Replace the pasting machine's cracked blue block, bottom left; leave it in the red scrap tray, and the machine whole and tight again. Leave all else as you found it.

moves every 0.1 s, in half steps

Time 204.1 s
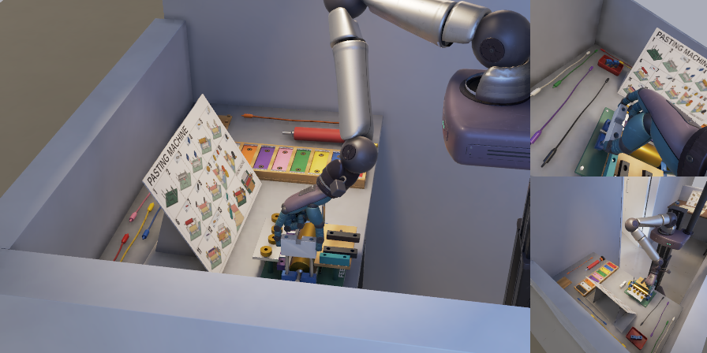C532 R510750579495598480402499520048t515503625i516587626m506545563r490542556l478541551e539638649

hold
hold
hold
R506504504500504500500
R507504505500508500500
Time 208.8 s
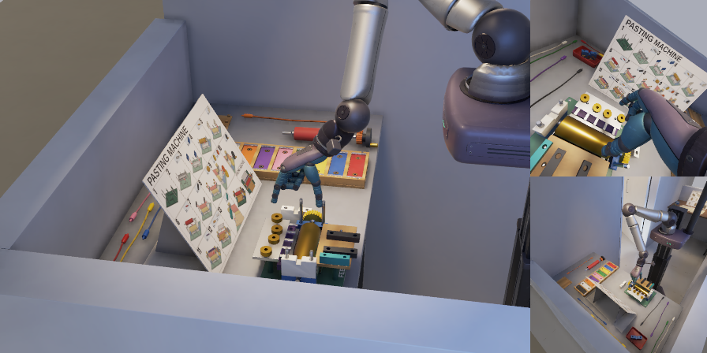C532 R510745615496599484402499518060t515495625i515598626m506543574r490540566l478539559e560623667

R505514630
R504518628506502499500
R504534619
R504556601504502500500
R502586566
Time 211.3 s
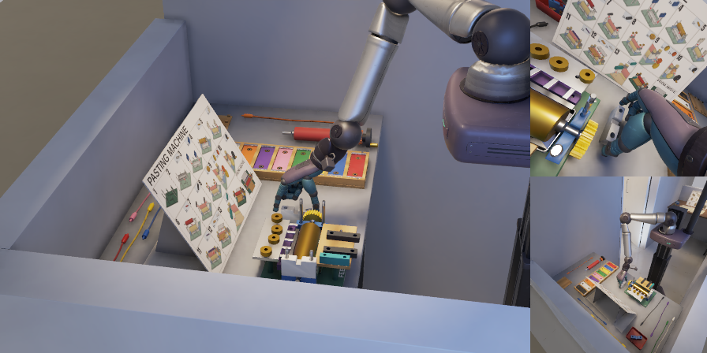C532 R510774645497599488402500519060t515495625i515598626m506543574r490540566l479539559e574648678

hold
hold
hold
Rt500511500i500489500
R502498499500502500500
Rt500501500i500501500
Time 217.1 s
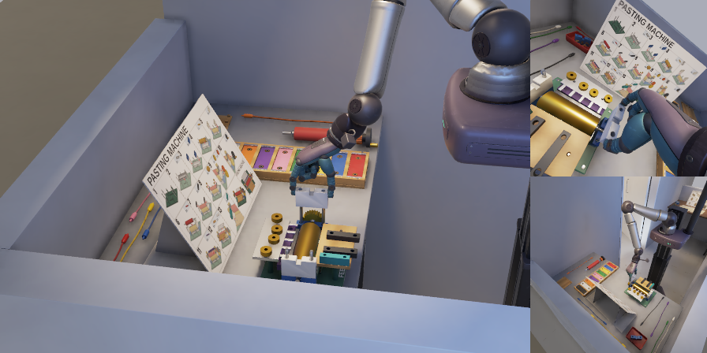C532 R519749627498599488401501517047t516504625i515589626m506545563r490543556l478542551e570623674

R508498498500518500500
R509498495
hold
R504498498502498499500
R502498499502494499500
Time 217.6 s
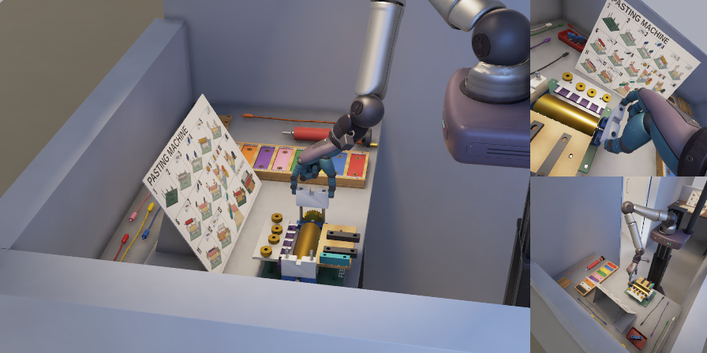C532 R520748627498599488403500523047t514505625i516589626m506545563r490543556l478542551e569624673

R500498500500492500500
hold
R502498499500498500500
hold
hold
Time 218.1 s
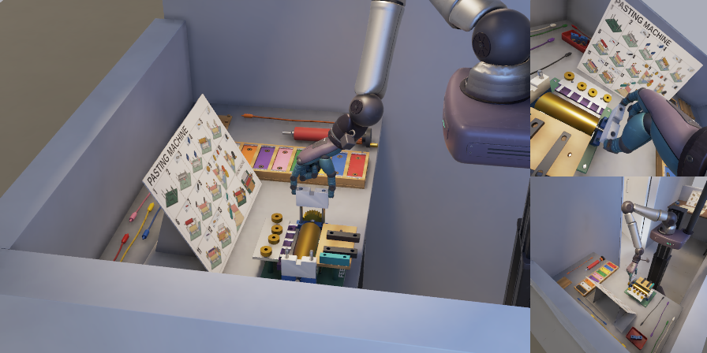C532 R520748627498599488402500520047t515504625i515589626m506545563r490543556l478542551e569623673

hold
R502518499
R502538499
R502556499e496566511
R502562499
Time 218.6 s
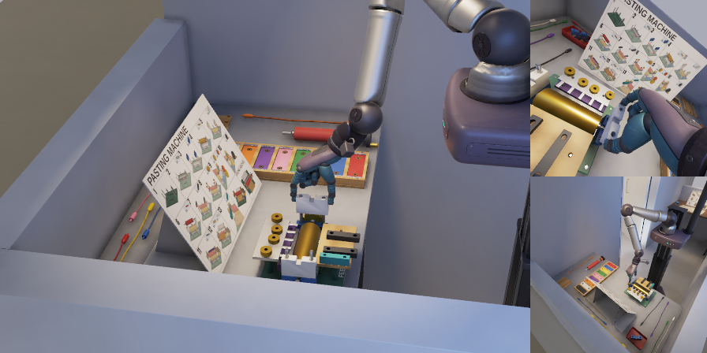C532 R520755627498599488402501520047t515504625i515589626m506544563r490543556l478542551e568629674

R502556499
R501544497
R501528497
hold
hold
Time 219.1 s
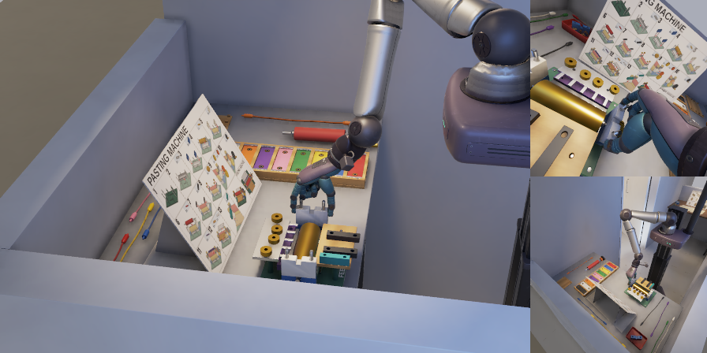C532 R520762627498599488402500520047t515504625i515589626m506544563r490543556l478542551e568638675

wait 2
R502500499t501516500i500485500
Rt500501500i500499500
R502498499t500498500i500502500
R502488499t500496500i500504500
R503450501500504500500
R504410507500508500500t500497500m500500501r500500501l500500501
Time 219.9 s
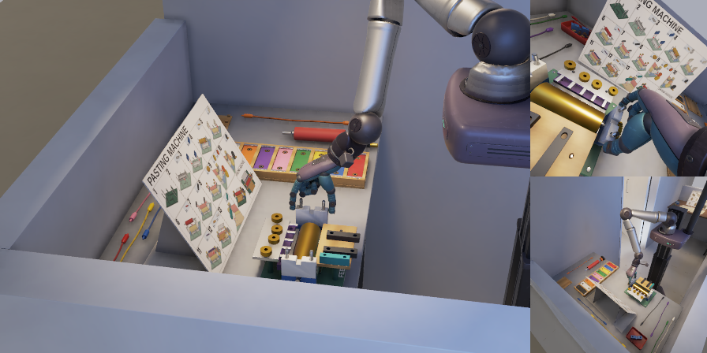C532 R519758627498599488402500521054t514500625i515594626m506545563r490543556l478542551e568636675

R508408538502520499500t500497500i500502500m500499505r500498504l501498503
R515436573502534499500i500502500m500500506r500499503l500499503e540426504
R518474603504544498500t501498500i500502500m500500506r500498506l500498505e550464515
R520500620504548498500m500500506r500500504e551490521
R521516626504548498500r500500504l500500503e543502519
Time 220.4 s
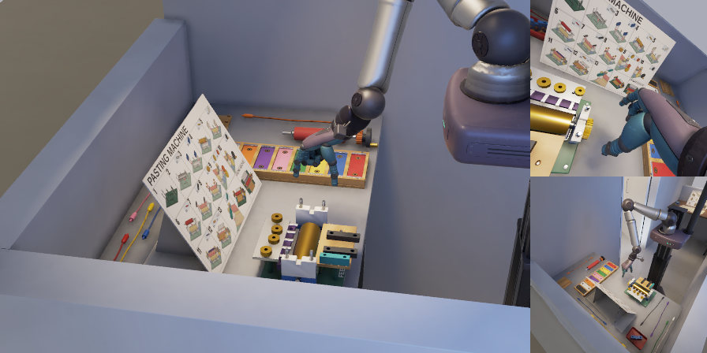C532 R522748644496599491411501546059t515496625i515597626m506544572r490541563l478539557e575622676

R521520626504548500500m500500503r500500502l501500502e535506516
R523522625504548498500r500500502e529508512
R523522625504550498500e521506510
R523522625504550498500r500499501l500500501e515508508
R523522625504550498500r500499501e510508506
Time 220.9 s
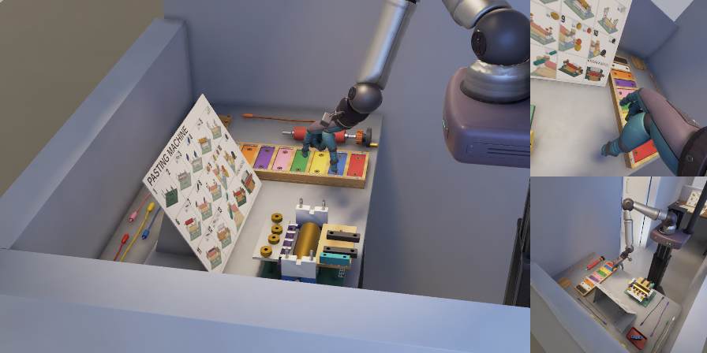C532 R527753671494600494433500574059t515496625i515597626m506544574r490540565l479539559e582623679

R523520625503548496500e504510503
R520520624503548496500e499512503
R520520624503548496500e491512500
R520520624504548496500e483516497
R520520624503548496500
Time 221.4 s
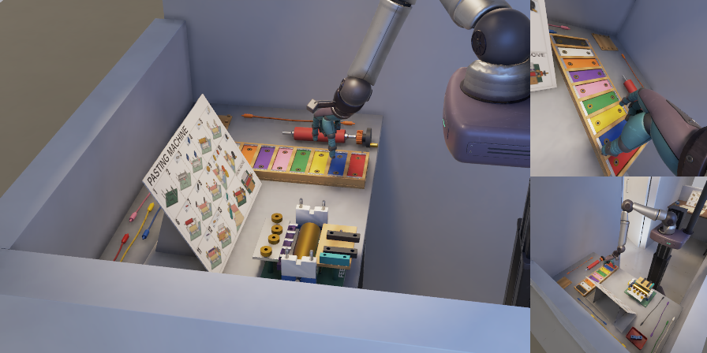C532 R531758698496600498463500593059t515496625i515597626m506544574r490540566l479539559e581626679

R520520624503548496500
R520520624503550496500e467526492
R521520626503550496500e467532492
R520520624503548496500e470544495
R520520624501548497500e479558499
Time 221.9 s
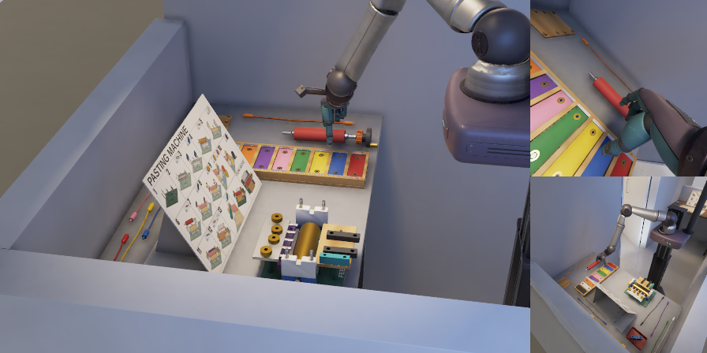C532 R535763725498600500498500600059t515496625i515597626m506544574r490540566l479539559e575632678

R519520625500548496500e490574503
R519518618500546496500
R515512582501534497500
hold
hold
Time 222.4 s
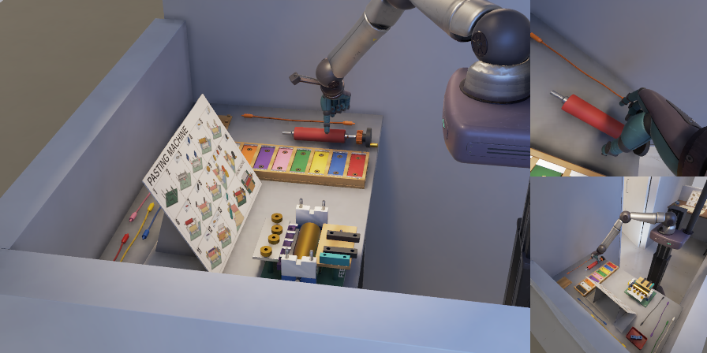C532 R538766744500600500523500597059t515496625i515597626m506544574r490540566l479539559e575645679

hold
hold
R502528504t500504500i500496500
R501554506t500511500i500490500
R503568505i500491499
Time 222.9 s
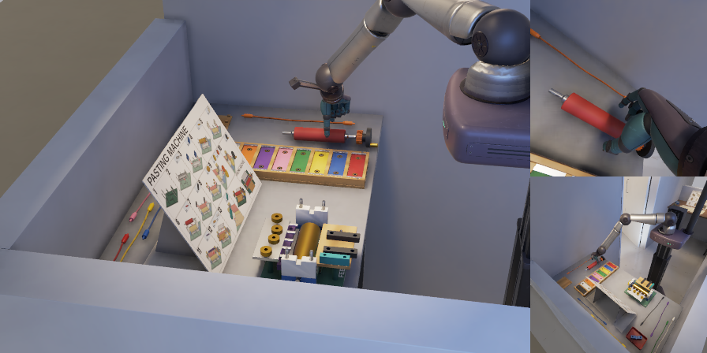C532 R538770745500600500523500597051t515501625i515591626m506544574r490540566l479539559e575650678

R502560504t500509499i500492499
R503538501t499500500i500499500
Rt500511500i501489500m500500498r500500499l500500499
Rt500504500i500496500m500499500r499500500l501500500
Rt500502500m500500501
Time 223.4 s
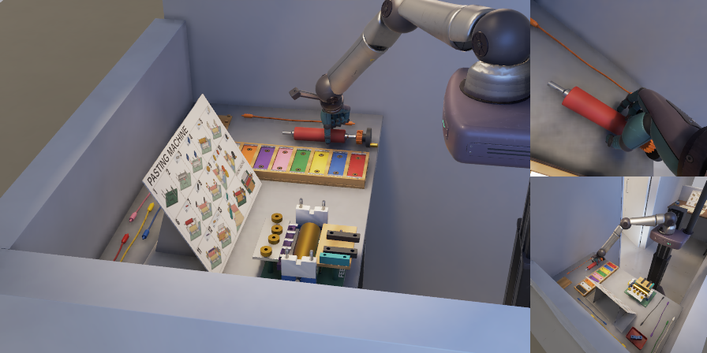C532 R538778746500600500523500597033t515514625i515579625m506543574r490540566l479539559e574659677

Rt500499500r500500501l500500501
hold
Rt500510500i500488500
Rt500512500
Rt500512500i500488500
Rt500500499i500499500
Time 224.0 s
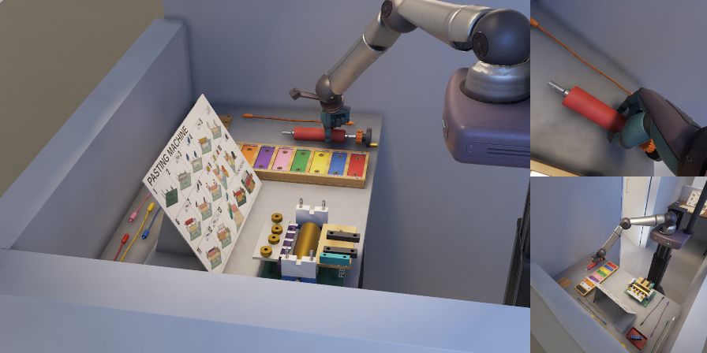C532 R538778746500600500523500597022t515520625i515571626m506544575r490540566l478539560e574659677

Rt501517495i502482495m500500498r500500498l501500498
Rt503535487i505465486m500500497r500500497
Rt505547479i508455477m500500497r500500497l501500497
Rm500500497r500500497
R500478496500498500500t507545479i505455475m500500497r500500497l500500497
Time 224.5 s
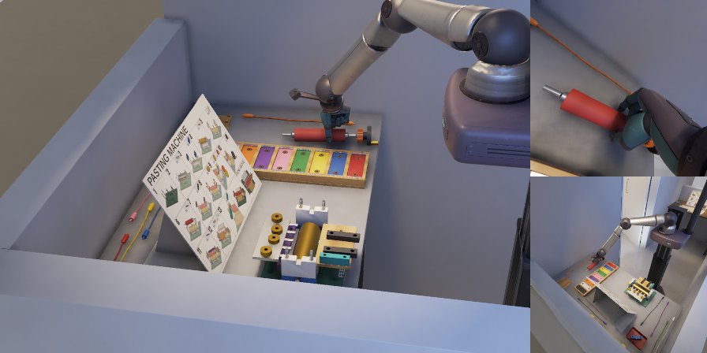C532 R538779745500600500523500597018t513524624i516571625m506544570r490540562l479539557e574659677

R500444491500492500500m500500497r500500497
R495420469501484502500t508543480m500500497r500500497l500500498
R491414433501472502500m500500497r500501497l500501498
R488432396500462500500e486382494
R485448373498458501500m500500497r500501498l500501498e490398489
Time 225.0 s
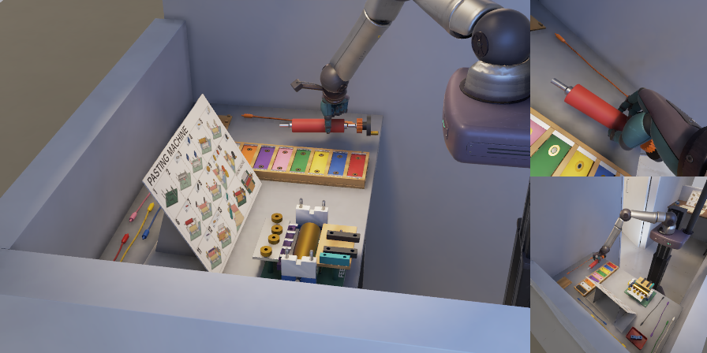C532 R536765734500600501506499600018t516525624i514572625m506544566r490541558l479540553e573640678

R483460365498456501500e500420491
R482466363499456503500e511434495
R482466363499456503500m500501498r499501499l500501499e514450497
R481468361499456503500e518460500
R481468361499456503500
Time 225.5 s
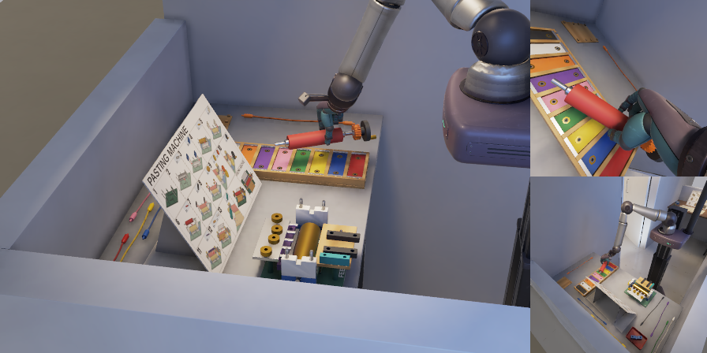C532 R532758706498600500475499597019t516525624i514572625m506545563r490542557l478542551e575626677

R480466362499456503500i509453476r500502499
R481466364498456501500
R481466364498456501500e498476492
R481468364498456501500
R482468363499456503500
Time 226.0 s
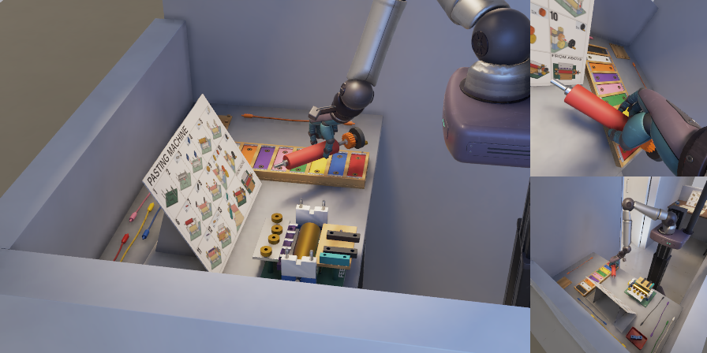C532 R527752677498600499445500584019t516525624i515572625m506545562r490543556l478542551e575620675

R482468363499454503500
R482468363498456501500e475486481
R481468364498456501500
R481468364498456501500
R481466364498456501500
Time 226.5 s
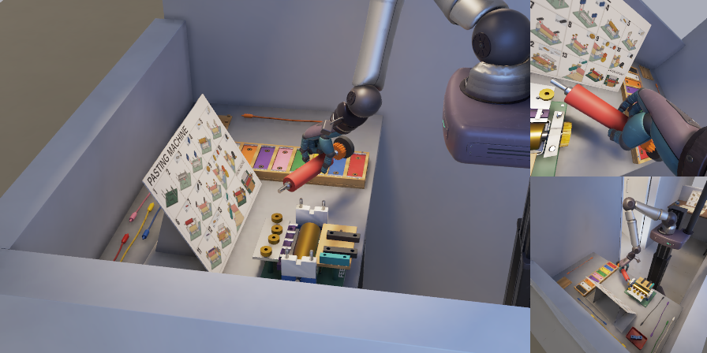C532 R523746649498600498421500562019t516525624i515572625m506545562r490543556l478542551e569617671

R482466363498456501500t504542481e453486465
R482468363498456501500e453490465
R482468363496456502500
R482480368496456502500
R483498374498456501500
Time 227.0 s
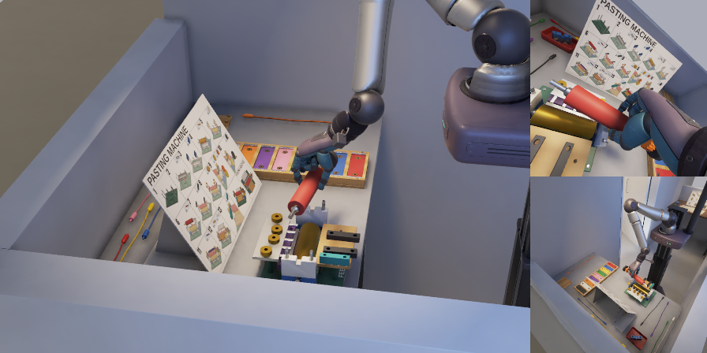C532 R518741620498600496406500534019t515525624i515572625m506545562r490543556l478542551e558615663

R488536401498464501500
R493578438e453596490
R498588474498490501500e471602504
R504562494e488572506
R504526498e497534504
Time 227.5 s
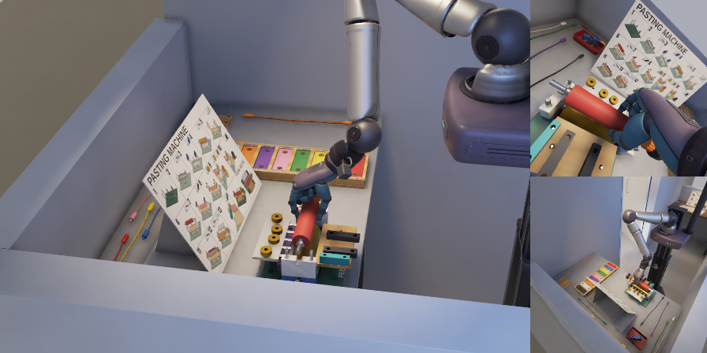C532 R517753610499600495402500521019t515525624i515572625m506545562r490543556l478542551e549630660

hold
hold
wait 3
R501496502
R502496504
hold
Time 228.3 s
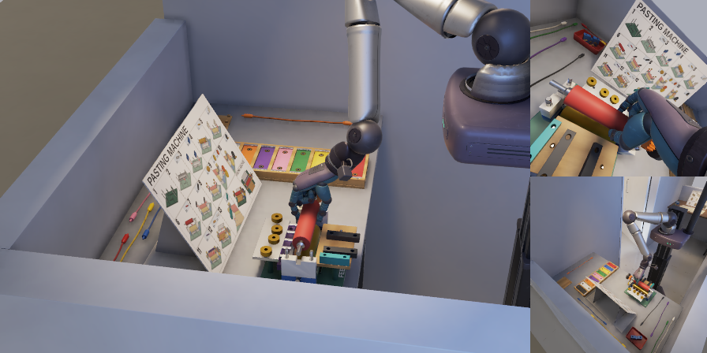C532 R517754610498600494402500521019t515525624i515572625m506545562r490543556l478542551e549631660

hold
hold
R502504499502500499500
R499512498
R499520498
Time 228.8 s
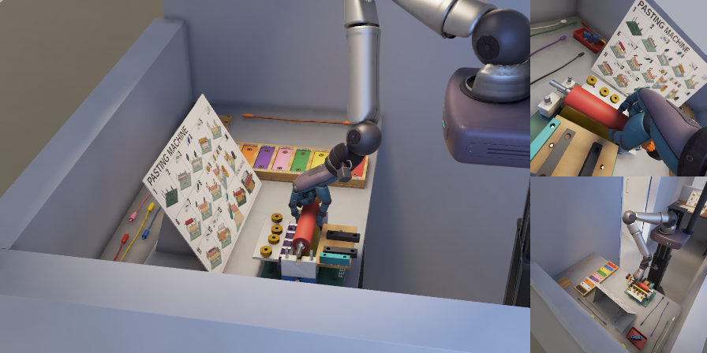C532 R517756610499600495402500521019t515525624i515572625m506545562r490543556l478542551e548632660

R500522500503500501500
R502520499
R502520499
R502518499500500500500
R503516501
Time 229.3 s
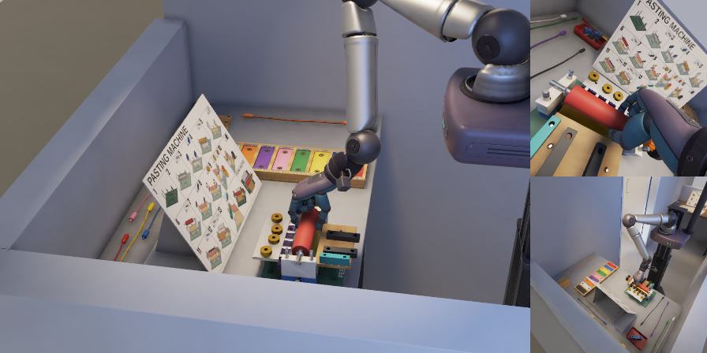C532 R517761610499600496402499521019t515525624i515572625m506545562r490543556l478542551e547637659

hold
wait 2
R502500499t503533488i506462485
Rt501512497i502486497
R502498499t500499500i500501500
R502490499t500497500i500503500
